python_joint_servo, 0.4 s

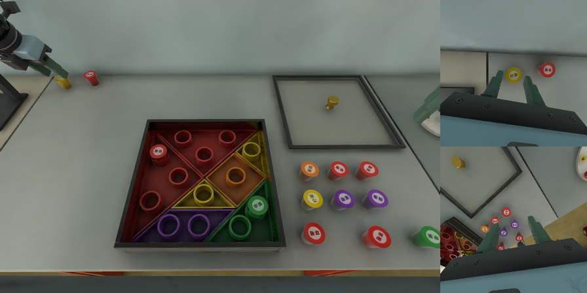R joints 140 70 -88 117 -75 104 -105, 427 -348 179, 0 0 -100, -43 -90 0, 60. L joints 135 41 -127 47 -58 56 167, 721 468 56, 37 -7 -93, -18 -98 0, 45. Torso joints 328. Base. Head 0 55. Camera 211 0 418, 58 0 -82, 0 -100 0
right.servo_j([2.449, 1.222, -1.532, 2.048, -1.314, 1.812, -1.839])
right.gripper.move(0.060)
left.servo_j([2.362, 0.717, -2.209, 0.814, -1.014, 0.972, 2.917])
left.gripper.move(0.045)
torso.move(0.328)
base.move(0.000, 0.000, 0.000)
head.move(0.002, 0.958)

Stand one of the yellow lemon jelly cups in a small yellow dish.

left.servo_j([2.352, 0.712, -2.206, 0.807, -1.013, 0.966, 2.915])
left.gripper.move(0.042)
head.move(0.000, 0.956)
